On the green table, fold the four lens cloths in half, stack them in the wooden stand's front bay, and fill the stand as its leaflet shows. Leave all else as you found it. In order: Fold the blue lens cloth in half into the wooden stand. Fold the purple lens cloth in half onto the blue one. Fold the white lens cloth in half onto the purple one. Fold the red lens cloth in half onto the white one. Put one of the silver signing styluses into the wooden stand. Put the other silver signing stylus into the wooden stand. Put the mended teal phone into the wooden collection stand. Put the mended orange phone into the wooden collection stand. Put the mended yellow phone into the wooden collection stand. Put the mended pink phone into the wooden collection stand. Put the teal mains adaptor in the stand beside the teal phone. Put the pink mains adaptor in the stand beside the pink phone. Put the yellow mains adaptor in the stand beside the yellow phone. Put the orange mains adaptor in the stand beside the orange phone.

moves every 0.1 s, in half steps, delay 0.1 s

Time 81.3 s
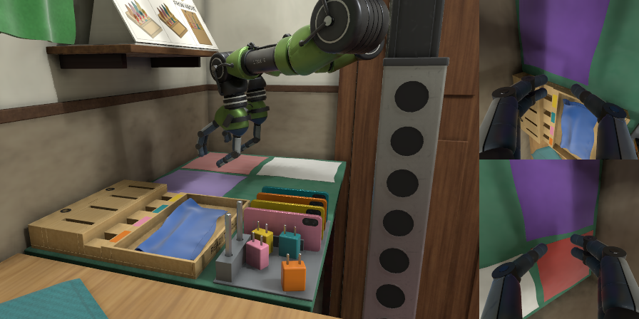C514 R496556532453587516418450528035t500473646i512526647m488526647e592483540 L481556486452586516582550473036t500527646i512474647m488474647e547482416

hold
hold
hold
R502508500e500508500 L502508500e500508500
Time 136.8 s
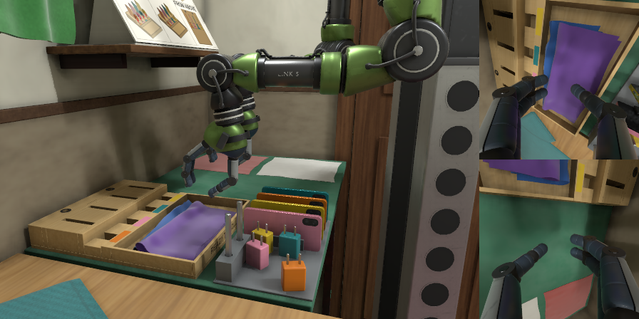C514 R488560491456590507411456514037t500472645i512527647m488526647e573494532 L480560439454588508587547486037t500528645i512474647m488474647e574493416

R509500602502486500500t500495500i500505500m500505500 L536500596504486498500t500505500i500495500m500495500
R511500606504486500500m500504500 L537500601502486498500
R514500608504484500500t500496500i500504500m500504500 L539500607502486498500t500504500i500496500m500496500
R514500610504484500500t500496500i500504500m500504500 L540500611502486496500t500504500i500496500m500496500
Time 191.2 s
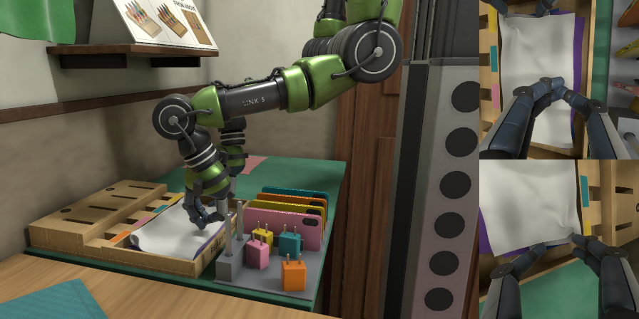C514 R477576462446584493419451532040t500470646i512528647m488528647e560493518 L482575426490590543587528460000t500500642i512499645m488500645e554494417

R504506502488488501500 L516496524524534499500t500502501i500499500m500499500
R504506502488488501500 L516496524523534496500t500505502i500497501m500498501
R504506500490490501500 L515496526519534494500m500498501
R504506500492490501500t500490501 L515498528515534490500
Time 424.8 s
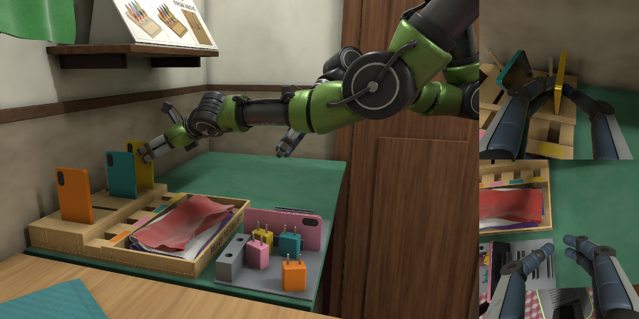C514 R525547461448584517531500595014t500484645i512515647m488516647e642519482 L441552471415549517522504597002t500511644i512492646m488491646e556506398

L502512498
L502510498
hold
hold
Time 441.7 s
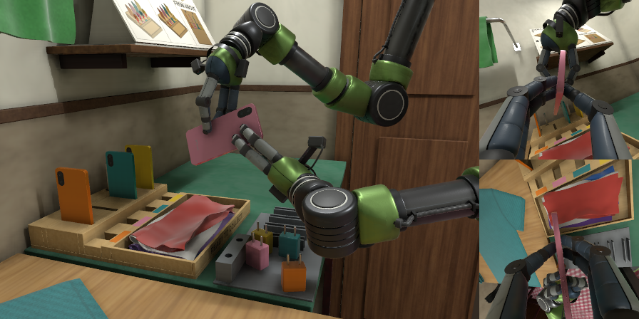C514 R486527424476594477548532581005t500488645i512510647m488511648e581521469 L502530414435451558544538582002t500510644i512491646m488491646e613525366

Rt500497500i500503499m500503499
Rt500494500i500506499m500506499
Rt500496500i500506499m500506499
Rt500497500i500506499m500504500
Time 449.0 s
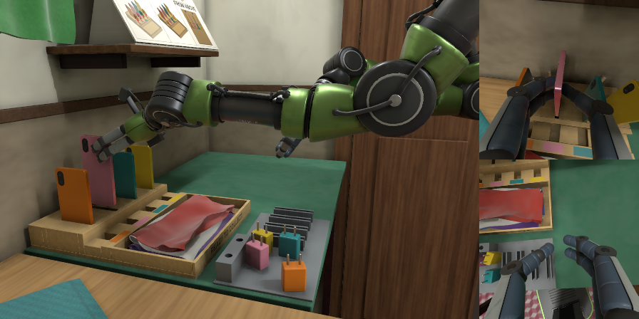C514 R525547461448584517531500595014t500484645i512515646m488515647e642519482 L429542436416551520526505597002t500510644i512491646m488491646e554510382

L502508500
L502510500i500522488
L504512498
L504512498
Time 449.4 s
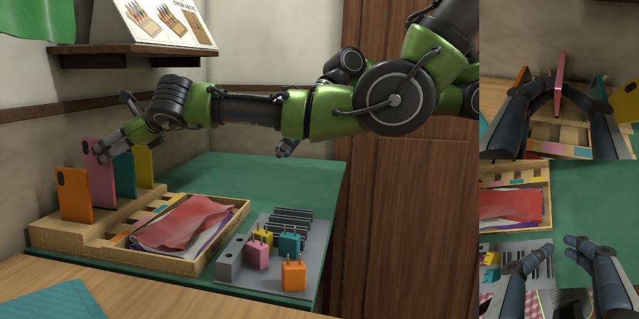C514 R525547461448584517531500595014t500484645i512515646m488515647e642519482 L429543436416551520526505597002t500510644i512491646m488491646e554510382

L504512498
L502514498
L502514500
L502512500
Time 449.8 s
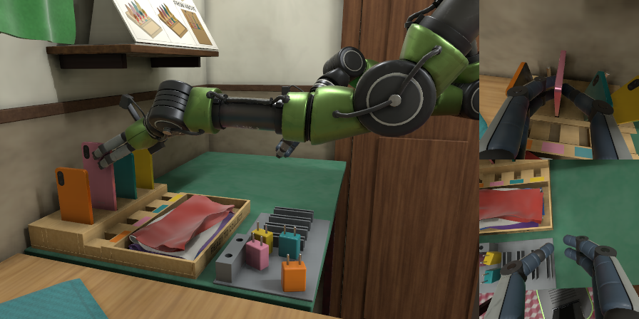C514 R525547461448584517531500595014t500484645i512515646m488515647e642519482 L429546436416551520526505597002t500510644i512491646m488491646e554510382

L502512500
L502512498
L502512498
L502512498
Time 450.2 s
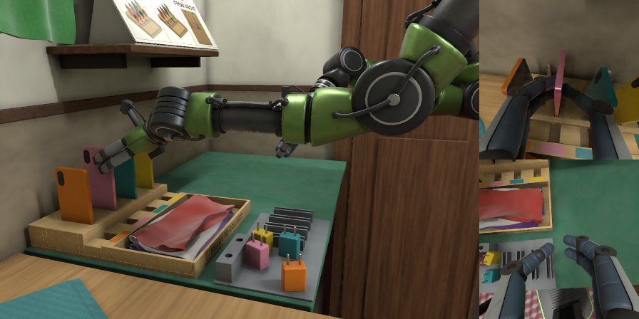C514 R525547461448584517531500595014t500484645i512515646m488515647e642519482 L429548436416551520526505597002t500510644i512491646m488491646e553509382

L502512498
L502514500
L502512500
L502512500
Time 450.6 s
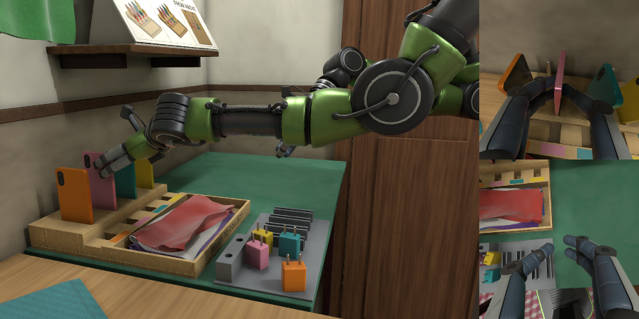C514 R525547461448584517531500595014t500484645i512515646m488515647e642519482 L429551436416551520526505597002t500510644i512491646m488491646e553509382

L502512498
L504514498t500480490
L504512498
L504512498
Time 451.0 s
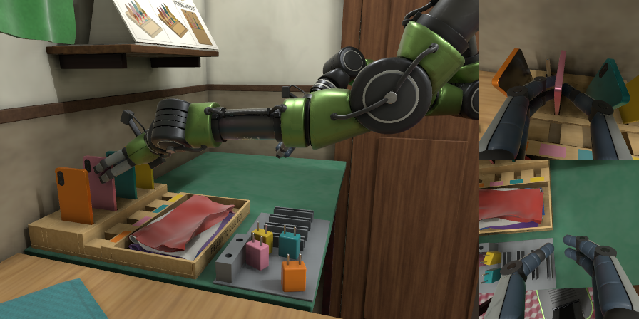C514 R525547461448584517531500595014t500484645i512515646m488515647e642519482 L429553436416551520526505597002t500510644i512491646m488491646e553509382

L502514498
L502512498
L502498498
hold
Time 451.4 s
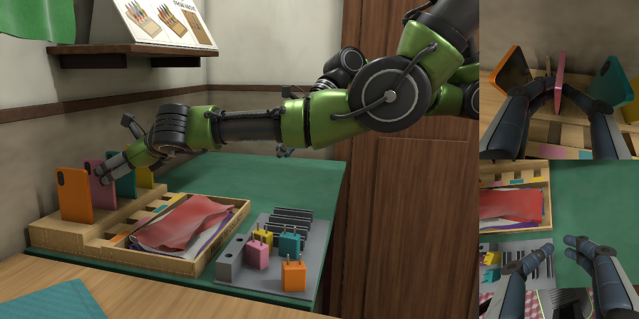C514 R525547461448584517531500595014t500484645i512515646m488515647e642519482 L429554436416550520526505597002t500510644i512491646m488491646e552508382

hold
hold
hold
L504498500
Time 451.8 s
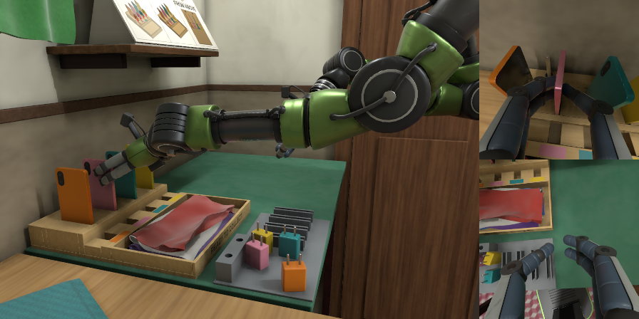C514 R525547461448584517531500595014t500484645i512515646m488515647e642519482 L429554436416551520526505597002t500510644i512491646m488491646e552509382

hold
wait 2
L502498498
hold
Lt500482491i500520489m500518491
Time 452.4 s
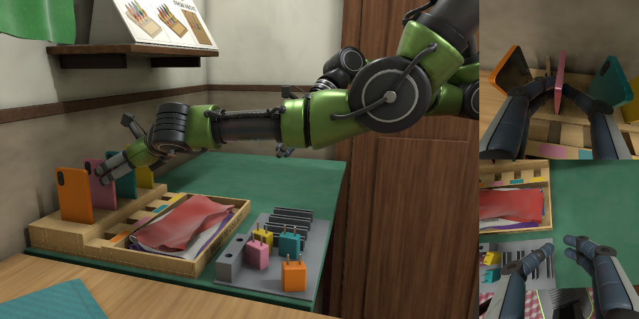C514 R525547461448584517531500595014t500484645i512515646m488515647e642519482 L429554436416551520526505597002t500510644i512491646m488491646e552509382

Lt500492497i500510496m500508497
Lt500501500i500499500m500499500
Lt500502500i500498500m500498500
Lt500502500i500497500m500497500
Lt500503500i500497500m500496500
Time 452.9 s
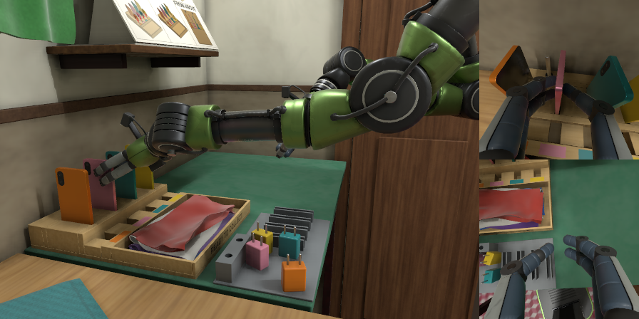C514 R525547461448584517531500595014t500484645i512515646m488515647e642519482 L429554436416550520526505597007t500512645i512489647m488489646e552509382

Lt500505500i500494500m500495500
Li500495500
Lm500497500
hold
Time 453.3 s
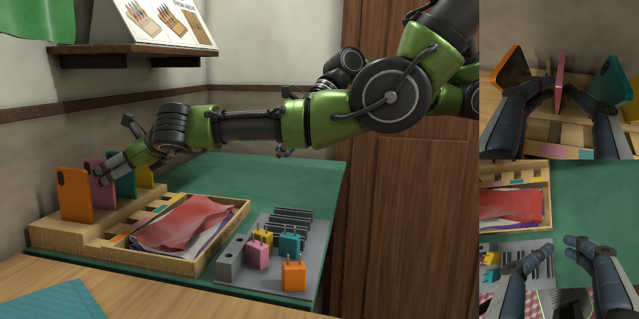C514 R525547461448584517531500595014t500484645i512515646m488515647e642519482 L429554436416550520526505597016t500517645i512484647m488484646e553509382

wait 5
L502498498
hold
hold
L506494499
L512490497t500501501m500499500
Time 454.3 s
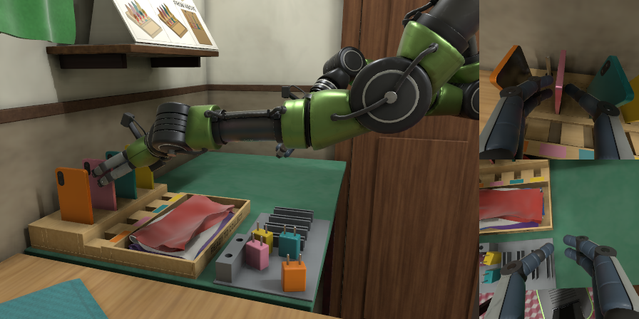C514 R525547461448584517531500595014t500484645i512515646m488515647e642519482 L429554436416550520526505597017t500518645i512483647m488483646e553509382

L521486494
L531482491i500499500
L542478486m500499500
L554476482t500501500i500498500m500499500
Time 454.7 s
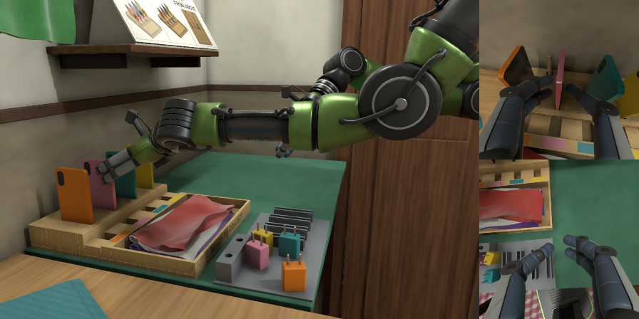C514 R525547461448584517531500595014t500484645i512515646m488515647e642519482 L433552435416551520526505597019t500519646i512482647m488482646e558512381

L565476477500502498500i500499500m500499500
L575478474500502496500t500502500i500498500m500498500
L588478471499502492500
L598478468497504488500t500502500i500498500m500498500
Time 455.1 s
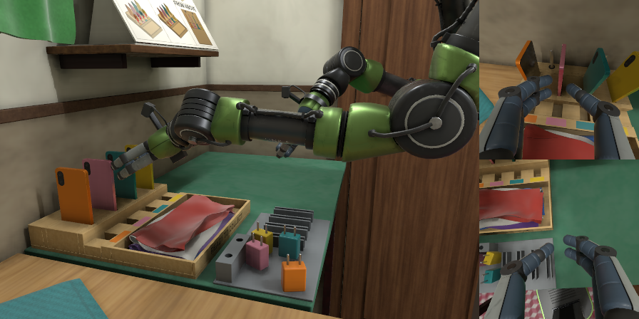C514 R525547461448584517531500595014t500484645i512515646m488515647e642519482 L444548431417552521527504596022t500520646i512481647m488481647e569518377

L606478465496504483500
L613480464496504479500t500502500i500498500m500498500
L615484462494506479500
L617488462494506477500
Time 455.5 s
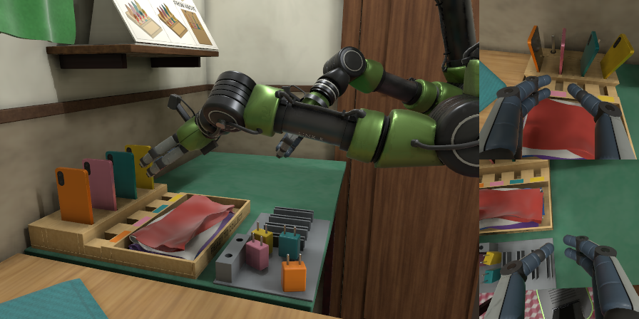C514 R525547461448584517531500595014t500484645i512515646m488515647e642519482 L462545426423561521529503596026t500522646i512479647m488479647e582523373

L615492462494506479500
L613496464494504479500
L611504464496504479500
L611510464496506479500
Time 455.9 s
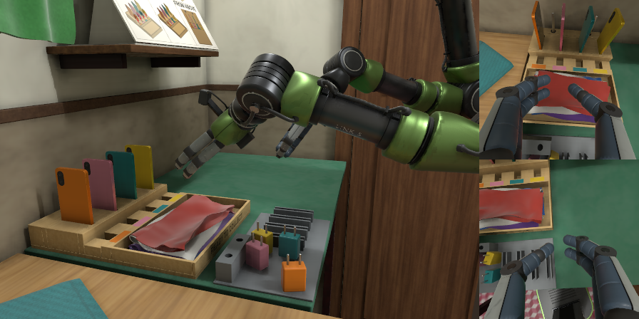C514 R525547461448584517531500595014t500484645i512515646m488515647e642519482 L480545419432570521532503595027t500523646i512478647m488479647e594525369

L611518464496506479500
L611526464494506479500
L608532465494506481500
L604534467496504481500
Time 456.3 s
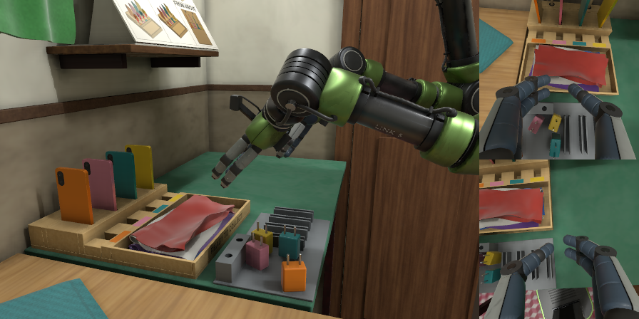C514 R525547460448584517531500595014t500484645i512515646m488515647e642519482 L498549413440577522536502593027t500523646i512478647m488479647e607525365

L596536468496504483500
L588540471498504486500
L579544474497504488500
L571546477497502490500
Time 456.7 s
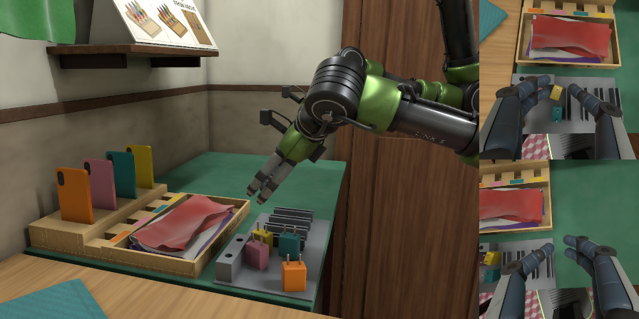C514 R525547460448584517531500595014t500484645i512515646m488515647e642519482 L513555409447582521538500593027t500523646i512478647m488479647e619524363

L560548480
L550546483499500494500
L538540488
L527530491
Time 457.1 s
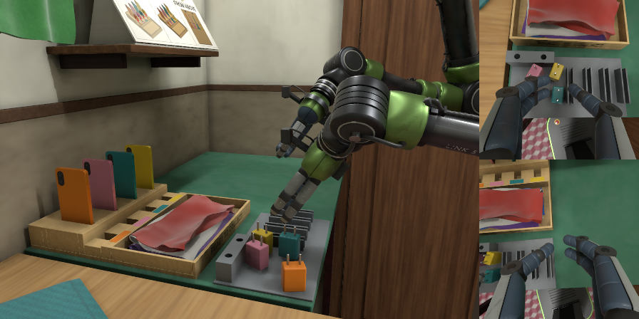C514 R525547460448584517531500595014t500484645i512515646m488515647e642519482 L521563406451584521538500592027t500523646i512478647m488479647e627522362

L515520496
L508510497
hold
hold
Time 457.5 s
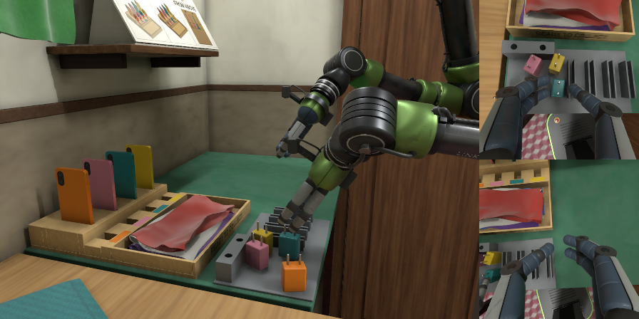C514 R525547460448584517531500595014t500484645i512515646m488515647e642519482 L523565405451585521538499592027t500523646i512478647m488479647e629522362

hold
hold
hold
L500500500
L500500502
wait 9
L500504498498502500500
L502508498
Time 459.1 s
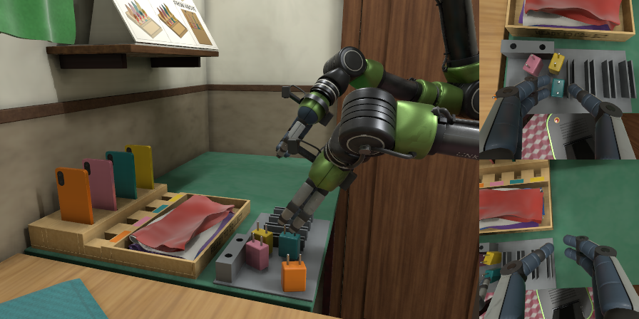C514 R525547460448584517531500595014t500484645i512515646m488515647e642519482 L523566405451585521538500592027t500523646i512478647m488479647e628522361

L502512498
L502514498
L502516498
L502516498
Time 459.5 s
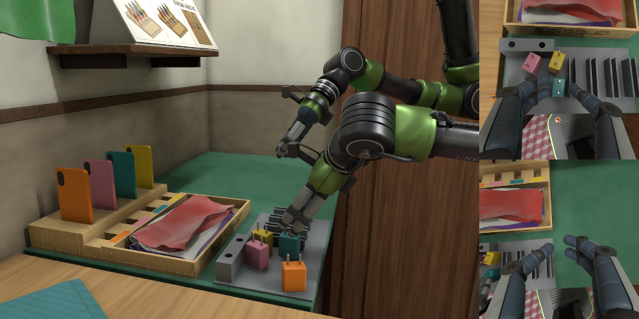C514 R525547460448584517531500595014t500484645i512515646m488515647e642519482 L523568405451585520539500592027t500523646i512478647m488479647e628522362

L502514498
L502514498
L502514500
L500514500
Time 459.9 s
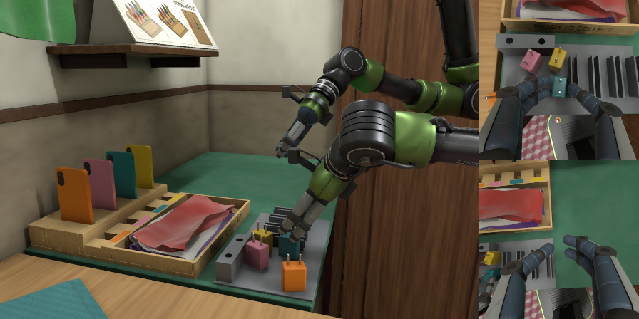C514 R525547460448584517531500595014t500484645i512515646m488515647e642519482 L523570405451585520539500592027t500523646i512478647m488479647e629522362

L500514500
L500514500
L502514500
L502514500
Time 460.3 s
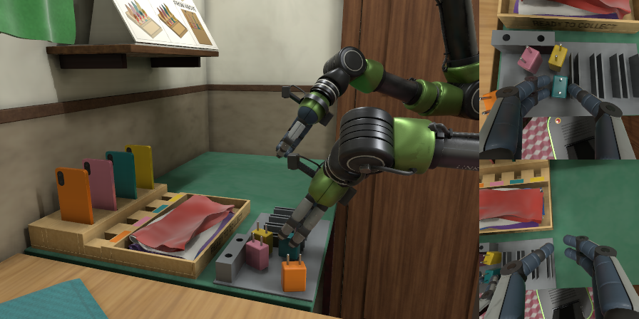C514 R525547460448584517531500595014t500484645i512515646m488515647e642519482 L523573405451585520539500592027t500523646i512478647m488479647e628522362

L502514500
L502514500
L500512500
hold
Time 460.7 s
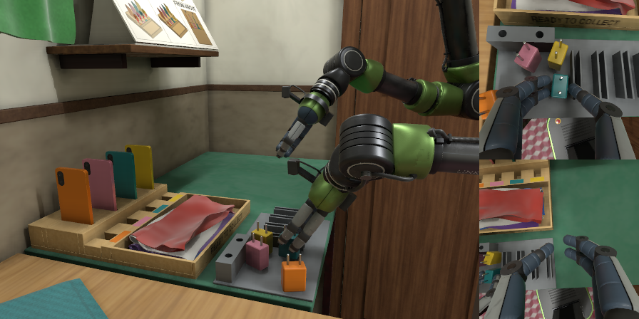C514 R525547460448584517531500595014t500484645i512515646m488515647e642519482 L523575405451585521539500592027t500522646i512478647m488479647e628522362

L500500500
hold
hold
hold
Lt500501500
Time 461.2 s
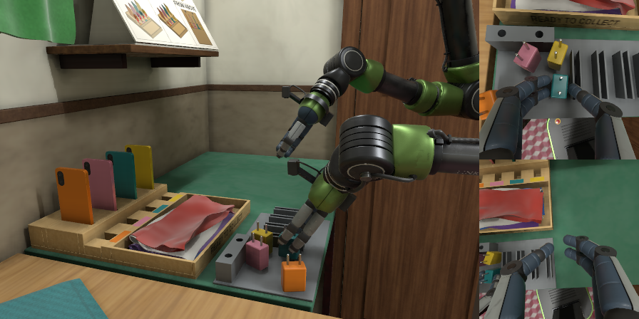C514 R525547460448584517531500595014t500484645i512515646m488515647e642519482 L523575405451585521539500592027t500523646i512478647m488479647e628522362

hold
Lt500498500i500502500m500502500
Lt500495500i500506500m500505500
hold
Lt500495500i500506500m500505500
Lt500497499i500502499m500501499
Lt500492497i500506498m500506498
Lt500486494i500510496m500510496
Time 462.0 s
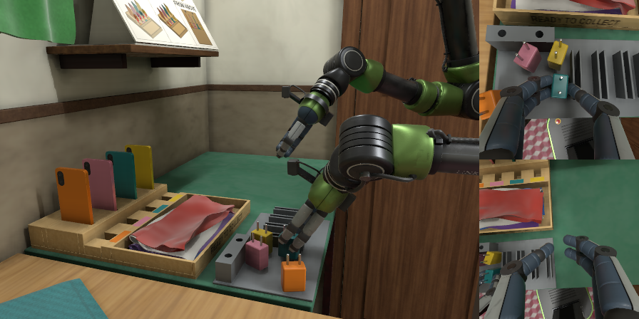C514 R525547460448584517531500595014t500484645i512515646m488515647e642519482 L523575405451585520539500592021t500520646i512482647m488481647e628522362

Lt500484493i500512495m500512496
Lt500485494i500513495m500513496
hold
hold
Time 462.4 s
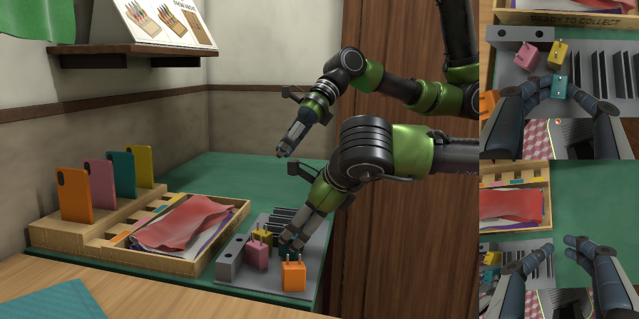C514 R525547460448584517531500595014t500484645i512515646m488515647e642519482 L523575405451585520539500592019t500518645i512482647m488482647e628522362

hold
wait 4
L502492498
L502484498
L502472500
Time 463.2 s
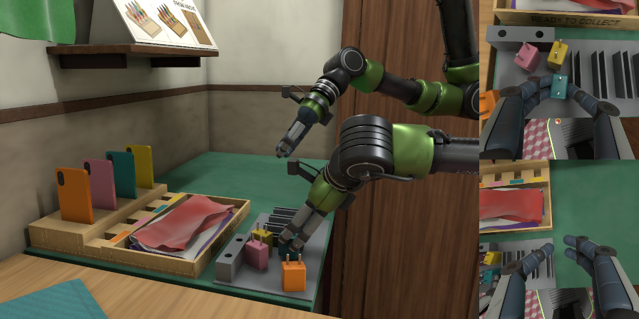C514 R525547460448584517531500595014t500484645i512515646m488515647e642519482 L523574405451585520539500592019t500518645i512482647m488482647e629522362

L500462500
L500448502
L496438504
L485426508
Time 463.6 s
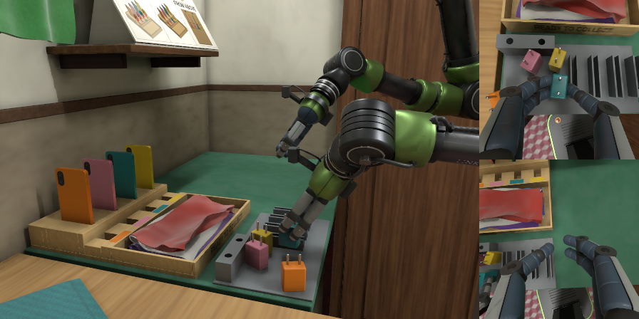C514 R525547460448584517531500595014t500484645i512515646m488515647e642519482 L523567405451585520539500592019t500518645i512482647m488482647e628522362

L474424515
L459434524500498500500
L446450532500496500500
L431462541498496500500
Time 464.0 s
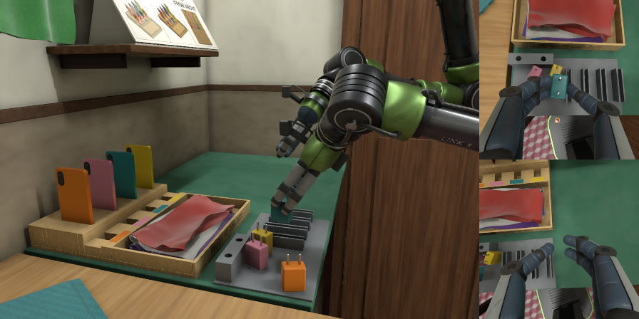C514 R525547460448584517531500595014t500484645i512515646m488515647e642519482 L518556408451585520538500592019t500518645i512482647m488482647e621524362

L418470549498494500500
L403476558
L395482563500494502500
L392486565500494502500
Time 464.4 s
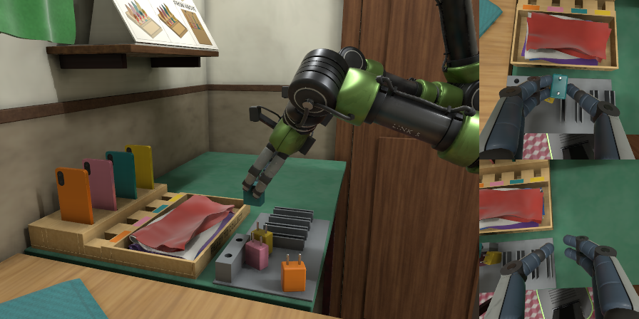C514 R525547460448584517531500595014t500484645i512515646m488515647e642519482 L503552417451585517535501594019t500518645i512482647m488482647e604525366

L394490565500494502500
L395494563500494502500
L397498563
L395502563500496502500t500487495i500514495m500513495
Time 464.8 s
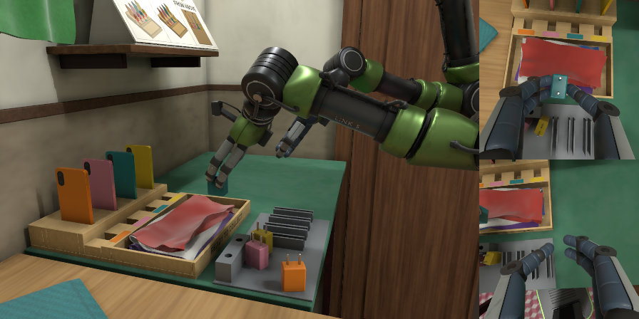C514 R525547461448584517531500595014t500484645i512515646m488515647e642519482 L485551427450585516532502595019t500518645i512482647m488482647e586524372

L395506563500496502500
L395510561500494502500
L397514559
L405516556500496500500
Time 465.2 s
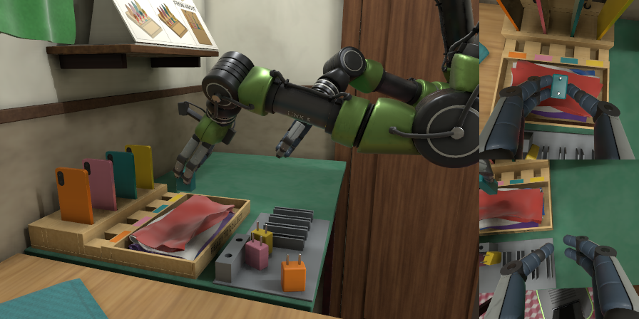C514 R525547461448584517531500595014t500484645i512515646m488515647e642519482 L468553437449585514530502595019t500518645i512482647m488482646e570518380

L414518553
L425522546
L436526537500500502500
L449528529
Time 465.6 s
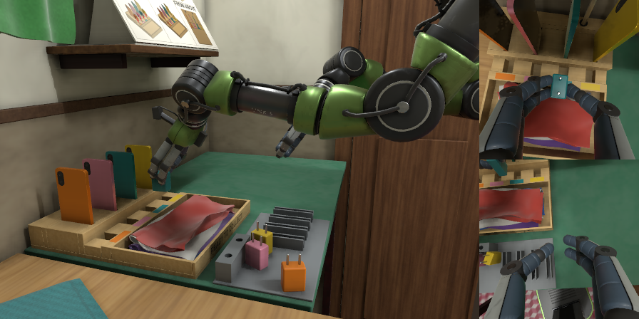C514 R525547461448584517531500595014t500484645i512515646m488515647e642519482 L454557446449585513529503596019t500518645i512482647m488482646e557511387

L459530522
L472526515
L481520510
L491512505
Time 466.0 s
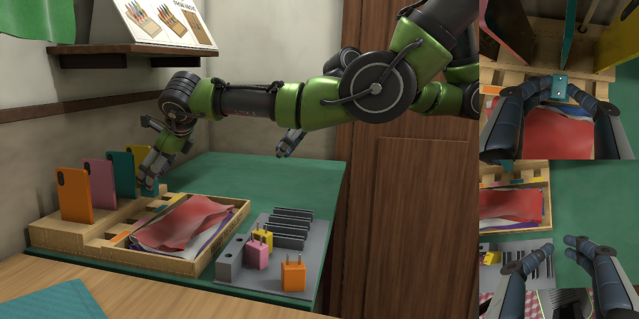C514 R525547461448584517531500595014t500484645i512515646m488515647e642519482 L449562449449585513529503596019t500518645i512482647m488482646e551506390

hold
hold
hold
hold
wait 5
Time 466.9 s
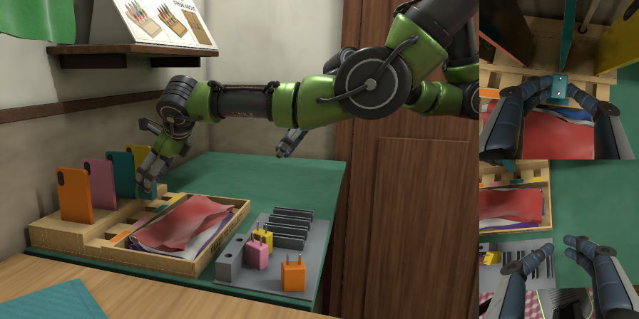C514 R525547461448584517531500595014t500484645i512515646m488515647e642519482 L448563449449585513529503596019t500518645i512482647m488482646e550505390

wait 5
L500498498500498500500
L500500500
hold
L502502500
L502506500
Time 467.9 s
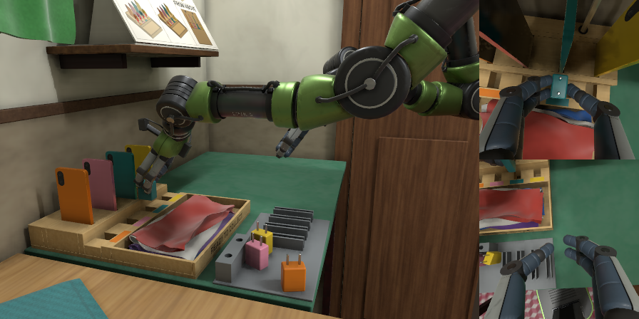C514 R525547461448584517531500595014t500484645i512515646m488515647e642519482 L448563449449585513528503596019t500518645i512482647m488482646e550505390

L502508498
L502510498
L502512498
L502514498
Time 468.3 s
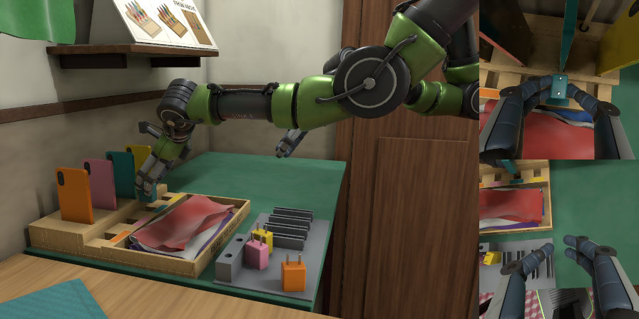C514 R525547461448584517531500595014t500484645i512515646m488515647e642519482 L448565449449585513528503596019t500518645i512482647m488482646e550505390

L502514498
L502514498
L502512500
L502512500
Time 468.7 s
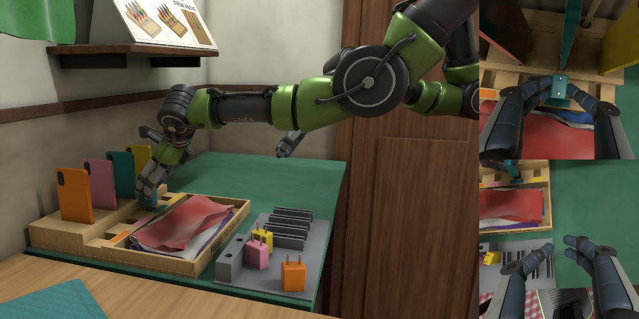C514 R525547461448584517531500595014t500484645i512515646m488515647e642519482 L448567449449585513528503596019t500518645i512482647m488482646e549504390

L502512500
L502512498
L502514498
L502514498
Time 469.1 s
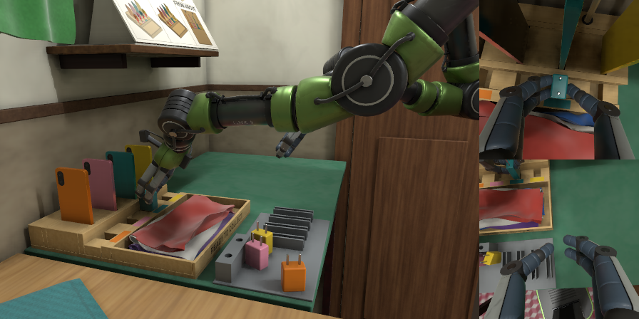C514 R525547461448584517531500595014t500484645i512515646m488515647e642519482 L448570449449585513528503596019t500518645i512482647m488482646e549504391

L502512498t500487496m500513495
L502514498
L502514498
L502514498
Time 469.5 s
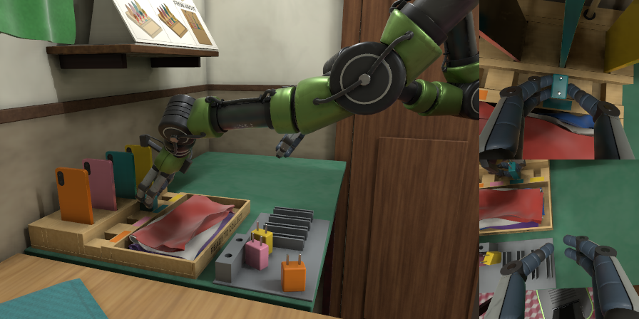C514 R525547461448584517531500595014t500484645i512515646m488515647e642519482 L448572449449585513528503596019t500519645i512483647m488483646e548503391

L502514498
L502512498
L502510498
L502498498
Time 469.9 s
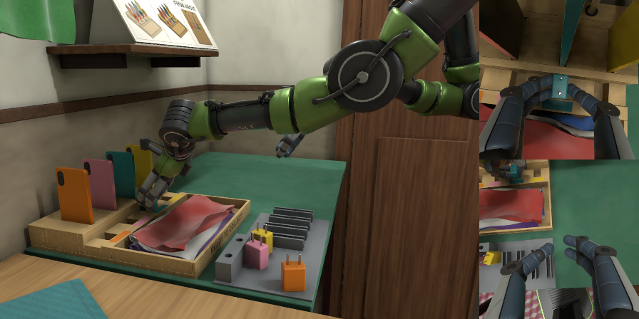C514 R525547461448584517531500595014t500484645i512515646m488515647e642519482 L448574449448585513528503596019t500519645i512483647m488483646e547503391

hold
hold
hold
hold
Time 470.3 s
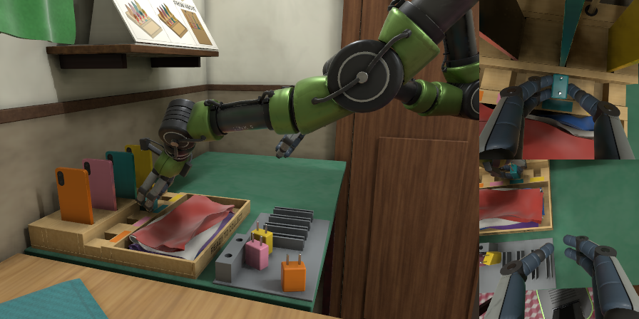C514 R525547461448584517531500595014t500484645i512515646m488515647e642519482 L448574449449585513528503596019t500519645i512483647m488483646e548503391

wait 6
Lt500489496i500510496m500509497
Lt500496499i500503499m500503499
Lt500501500i500499500m500499500
Lt500502500i500498500m500498500
Lt500503500i500497500m500497500
hold
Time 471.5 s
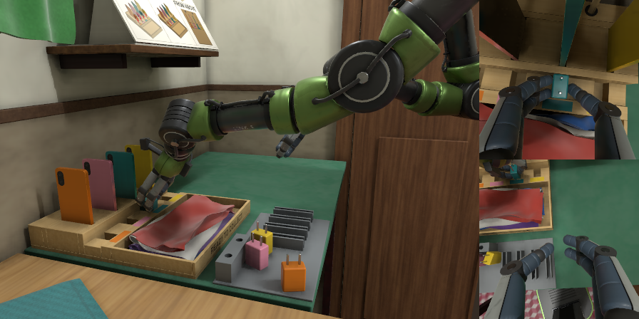C514 R525547461448584517531500595014t500484645i512515646m488515647e642519482 L448574449449585513528503596023t500522646i512481647m488481646e548503391

hold
Lm500498500
Lm500498500
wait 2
L502490500m500500501
L502480500m500501500
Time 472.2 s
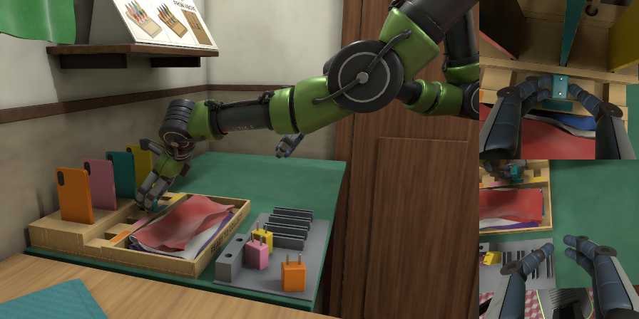C514 R525547461448584517531500595014t500484645i512515646m488515647e642519482 L448574449449585513528503596027t500523646i512480647m488479646e548503391

L504468498i500499500m500501500
L508456497
L517444488500502500500m500500501
L529434477500504500500
